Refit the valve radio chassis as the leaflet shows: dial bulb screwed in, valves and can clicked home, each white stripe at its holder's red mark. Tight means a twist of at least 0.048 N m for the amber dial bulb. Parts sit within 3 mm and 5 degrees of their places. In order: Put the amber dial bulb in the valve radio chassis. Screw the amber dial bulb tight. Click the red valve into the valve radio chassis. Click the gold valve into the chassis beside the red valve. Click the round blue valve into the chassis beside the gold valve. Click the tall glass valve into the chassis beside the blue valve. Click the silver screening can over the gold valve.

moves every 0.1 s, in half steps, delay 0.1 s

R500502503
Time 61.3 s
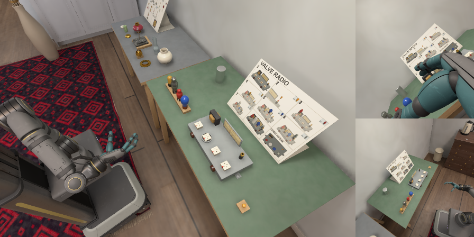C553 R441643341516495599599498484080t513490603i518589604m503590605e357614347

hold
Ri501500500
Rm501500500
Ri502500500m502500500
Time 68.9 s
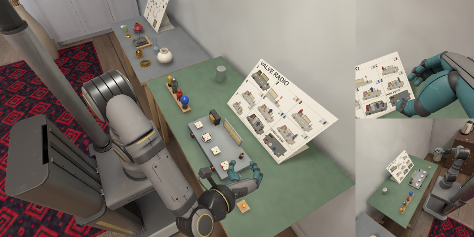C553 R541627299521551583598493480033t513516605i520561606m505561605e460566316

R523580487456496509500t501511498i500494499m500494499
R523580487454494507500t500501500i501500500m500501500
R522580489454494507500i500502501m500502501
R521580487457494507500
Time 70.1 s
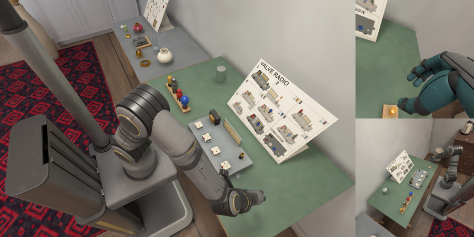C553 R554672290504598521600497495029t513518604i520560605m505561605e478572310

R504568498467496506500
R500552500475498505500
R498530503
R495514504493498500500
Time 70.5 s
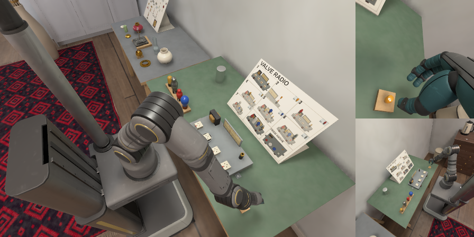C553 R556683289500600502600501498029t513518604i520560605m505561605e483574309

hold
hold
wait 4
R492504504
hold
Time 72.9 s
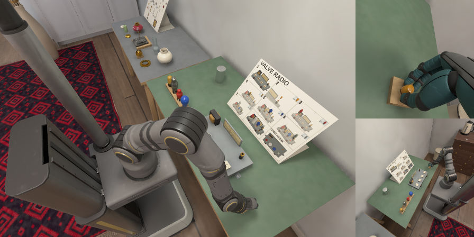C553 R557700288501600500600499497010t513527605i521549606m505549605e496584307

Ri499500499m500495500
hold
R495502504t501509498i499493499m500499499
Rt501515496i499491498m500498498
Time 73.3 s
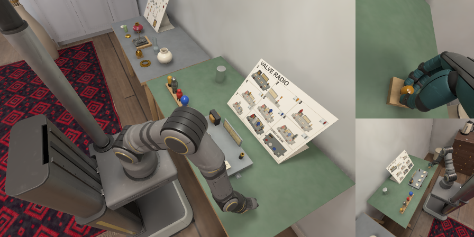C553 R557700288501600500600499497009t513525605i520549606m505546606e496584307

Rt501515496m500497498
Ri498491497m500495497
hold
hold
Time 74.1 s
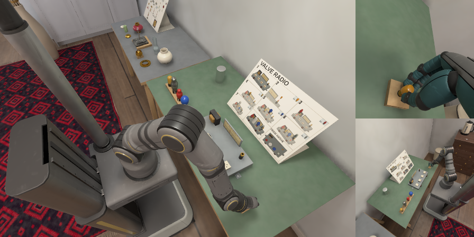C553 R557697288501600500600499498007t512528605i521548606m506547605e494583308

R504436551500476500500
R511432570500470500500
R514430587500466500500
R514432594500466500500t503514495m499494497
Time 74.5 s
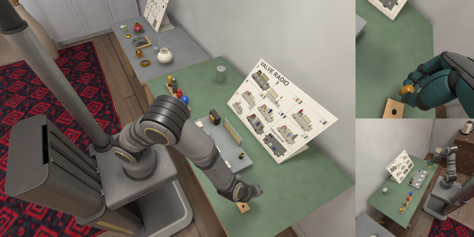C553 R559683299501600500599499515007t512528605i521548606m506547605e484575310

R514438601500464500500t503513496m499495498
R515446607500464500500
R514462611500464500500
R515476614500466500500
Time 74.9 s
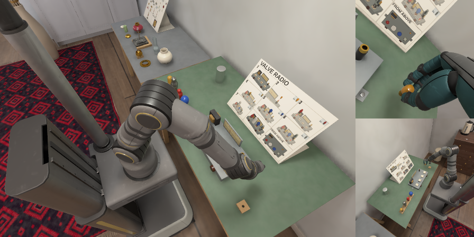C553 R563673317501600499593500536007t512528604i521548606m505547605e480571317

R513494606502468501500
R510508592502472501500
R506518567501478498500
R501522544501484498500
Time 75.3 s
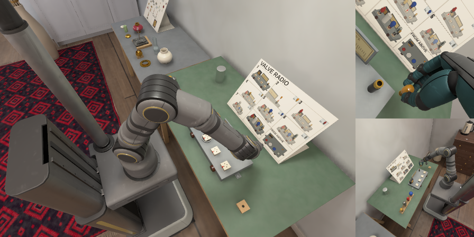C553 R565673334500600500585500552007t512528604i521548606m505547605e483572320

R498516521
hold
R496504502
hold
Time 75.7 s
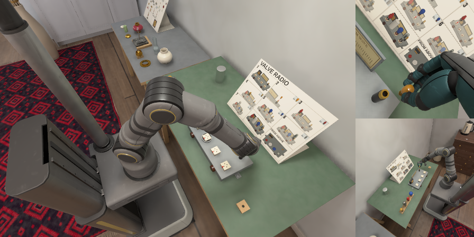C553 R566675336500600500583500555007t512528604i521548606m505547605e485573320

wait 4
R496500499
hold
hold
R491512503502500501500
R487520508503500502500
R483528510505500503500
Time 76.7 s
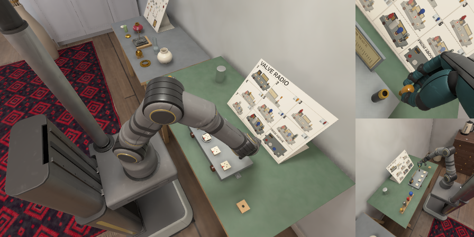C553 R565676336500600500583500555007t512528604i521548606m505547605e486574320

R486528510505500503500
R487526508505500503500
R490524508
R492520504502500501500
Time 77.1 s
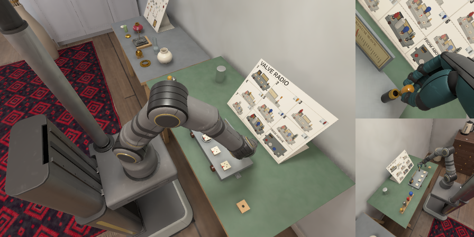C553 R564680338498600503583500555007t512528604i521548606m505547605e488575319

R493518503
hold
Rt503513496i498490496
Rt504515495i497489496m500494497
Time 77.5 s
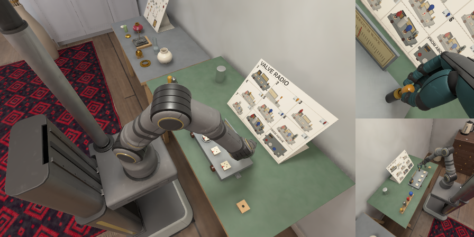C553 R563682338497600504583500555006t512528604i521548606m505547605e489576318

Rt504516495
Rt504517494i497489496m500494497
hold
R494500501
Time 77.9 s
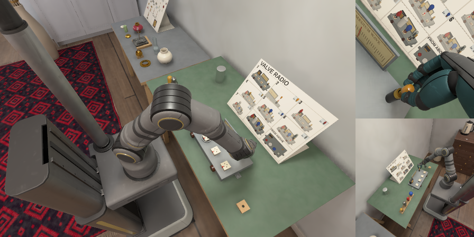C553 R563682338497600504583500555006t513528604i521548606m506546605e489576318

R494494501
R494488501
R496486502t502511497i498490497m499495498
R496490502
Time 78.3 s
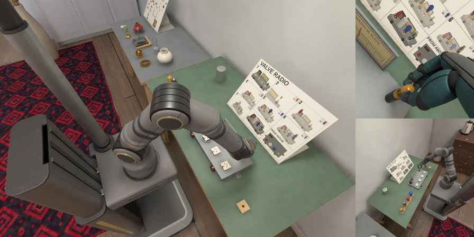C553 R563681338497600504583500555006t513528604i521548606m506547605e489576318

Ri497490496
Rt502513496m500496498
hold
hold
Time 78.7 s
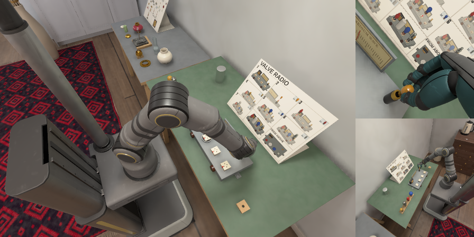C553 R563680338497600504583500555007t513527605i521548606m505546605e488575319

R496506502t503514495
R496512502499500497500
R498516503
R496516502
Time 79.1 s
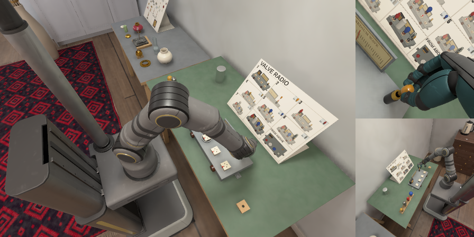C553 R563681338497600504583500555007t513528604i521548606m505546605e488575318

R495512504
R494510501
R494508501
hold
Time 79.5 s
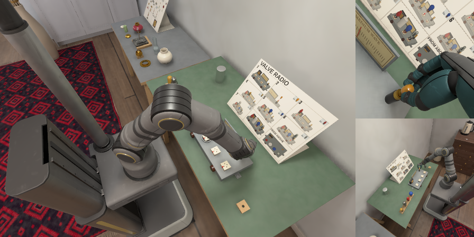C553 R563683338498600503583500555007t513528604i521548606m505546605e490577317

hold
hold
hold
R492504504497500498500
R491504506493502496500
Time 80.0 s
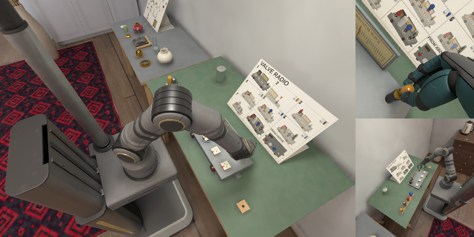C553 R563683338498600503583500555007t513528604i521548606m505546605e490577317

R489506505492514497500t502515496i498489496m499495498
R489506505496530499500t502516494i497488495m499494497
R489508505499542502500
R489510505500550500500
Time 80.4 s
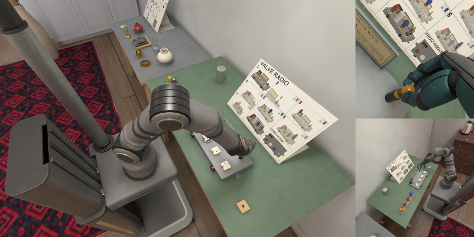C553 R563683339499600500590501543006t511528604i520547606m504546605e488576317

R489508505500556500500t504516495
R492506504498562499500
R493504503498566499500
R493504503497572501500
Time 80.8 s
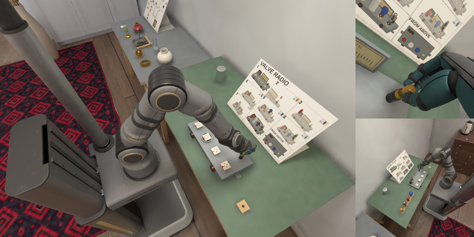C553 R563683339499600501600501508006t511529604i520548606m504546605e485575335

R493504503497580501500
R495504504498590499500
R495502504498602499500e498550595
R495502504497612498500e518546556
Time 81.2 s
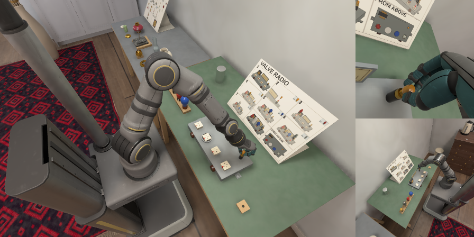C553 R563683339499600501590502457006t511529604i520548606m504547605e481580356

R496502502497620498500e545540516
R496504502497622498500e566542492
R496504502498624499500e584546472
R496504502500624500500e596554459
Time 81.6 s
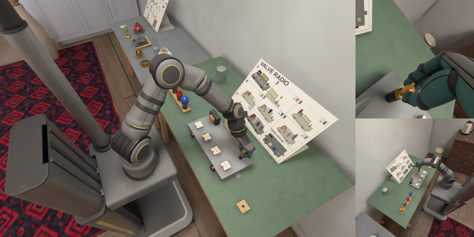C553 R563683339500600500539500408006t511529604i520548606m504546605e487585357

R496502502500624500500t505516494e601564448
R496502502500618500500e598570441
R497502501500604500500e586570440
R497502501500582500500t503510497i498492497m500496498e569564445
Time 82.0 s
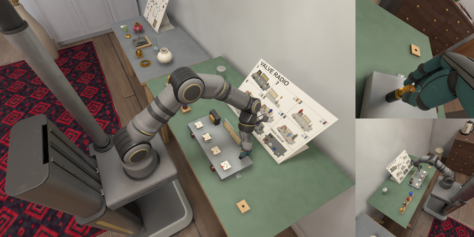C553 R563683339500600500469500405006t511529604i520548606m504547605e501594348

R496502499500552500500t501502500i500498500m500499500
R496502499500526500500t500499500i500501500m500501500e532536471
R496500499500510500500t500499500i500501500m500502500
R497500501500496500500t500498500i499502500m500502500e516516480
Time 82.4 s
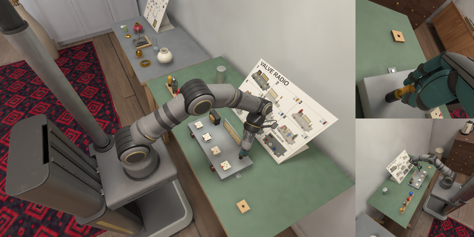C553 R563683339500600500448499415009t511527605i521550606m504548605e506597343

R497500501501468498500t500498500i500502500m500503500e506498480
R497500501501436498500t501495500i500507499m500507500
R496500499500406500500t501496500i500506499m501508500
R494500501500388500500t501498500i500504499m501505500
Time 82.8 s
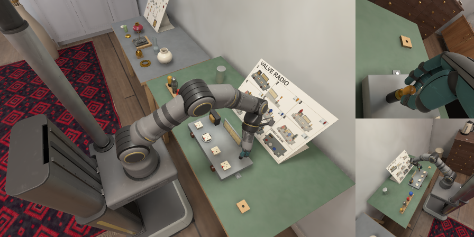C553 R563683339500600500477500403019t511523605i520555605m504554605e503592341

R494500501500378500500t501500500
R496498502500376500500
R496498502500376500500
R496500502500376500500
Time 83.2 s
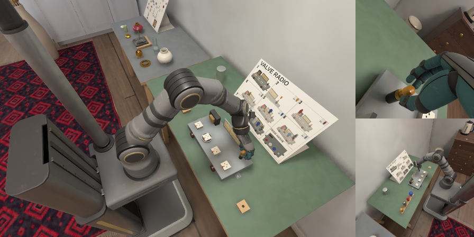C553 R563683339500600500550500413021t512523605i520556605m505556605e494581337

R496500502501376498500
R496500499501380498500
R494502501501388498500
R493504500500398500500e507498437
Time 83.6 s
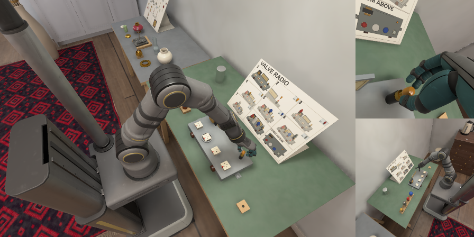C553 R564683339500600500596499470021t512523605i520556605m505556605e487575332

R491506499501402503500
R494504498502402501500
R497500498503398499500
R501496498504390498500
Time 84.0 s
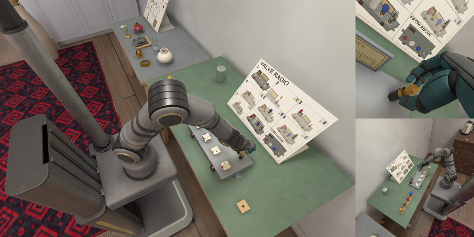C553 R562684339499600499597502524021t512523605i520556605m505556605e487575320

R505494496504384498500e529568379
R503494495504378498500
R502496497504378498500
R501498498503376499500
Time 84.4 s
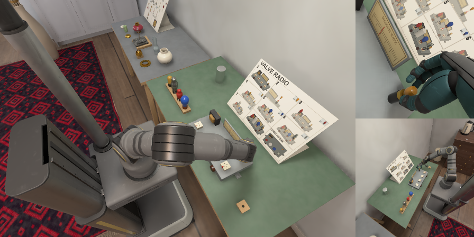C553 R562683339500600499549501587021t512523605i520556605m505556605e492586296

R502500497503378499500
R501500498502378501500
R498500499500378500500
R497500501500376500500
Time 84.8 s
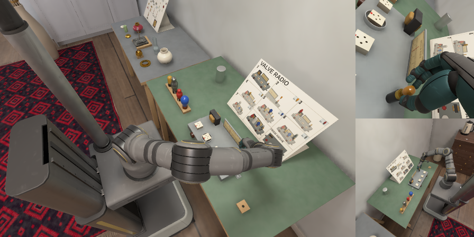C553 R563683339500600500475500597021t512523605i520556605m505556605e503599296

R496500502500382500500t500505500i500497500m500496500
R496500502499398502500t500506500i500496500m500495500
R493500503499422502500i500496500m500495500
R493500503500454500500t500505500i500496500m500495500
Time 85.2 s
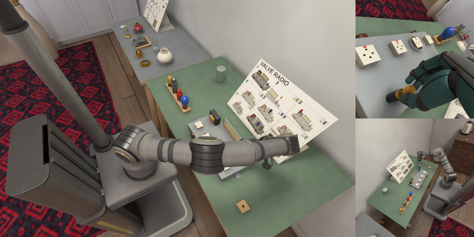C553 R563683338500600500425500566013t512527605i520553605m505552605e510608303

R495500504500480500500t500500499i500496500m500495500
Rt500500499i500496500m500497500
Ri500495500m500500499
Ri500495500
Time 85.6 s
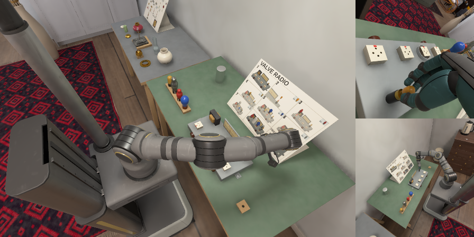C553 R563683339500600500416500554010t513526604i521548605m505550606e513611307

R494502501t500502500i499500500m500498499
Rt501508498i498498498m500494498
Rt501510497i498497498
Rt501511497i499495498m500494498
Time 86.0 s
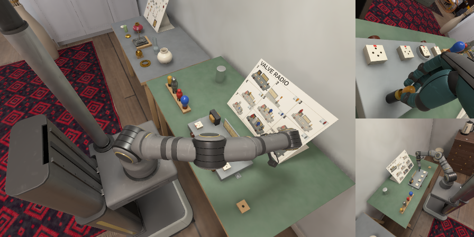C553 R563683339500600500416500555008t513528604i520548605m505549605e513611307

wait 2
Rt500511496i499495498m499494497
hold
Rm499493497
Rt501512496i499494498
hold
R496500502500520500500
R496502502500546500500
R496502502501580498500t500513496
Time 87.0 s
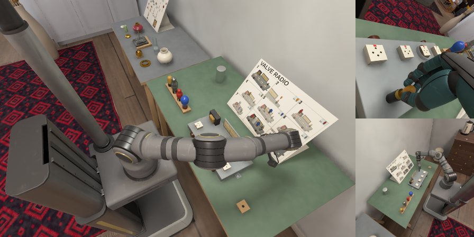C553 R563683339499600500420500560007t513528604i521547605m505548605e512610306

R496500502501606498500i498494498
R496500502501622498500t500514495i498493498m500493497
R496500502500630500500
R497502501500632500500i498493497
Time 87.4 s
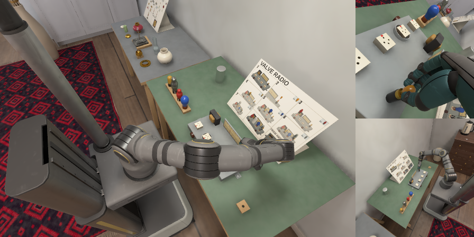C553 R563683339500600500471500596006t513528604i520547605m505548605e502598296

R497502501501632498500t500515495
R497502501501630498500
R497502501501630498500
R497502501500630500500
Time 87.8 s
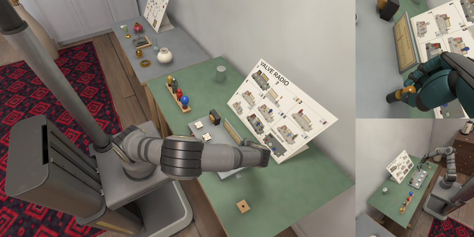C553 R563684339499600500549500587006t512528604i520546605m505548605e491585297

R497502501500630500500
R497502501498624499500
R497502501499616497500e503472635
R500500500498610496500e507490618
